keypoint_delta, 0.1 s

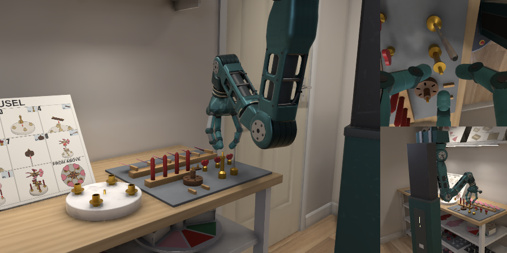R 103 246 1007, 4 97 -22, 18 -23 -96, 36, tips 0 -27 152, 23 13 152, -23 13 152. Base. Camera 1162, 0 18 98, 100 0 0

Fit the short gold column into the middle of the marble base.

R499512499500501504501499495t500500500i501500500m500500500 B500500500
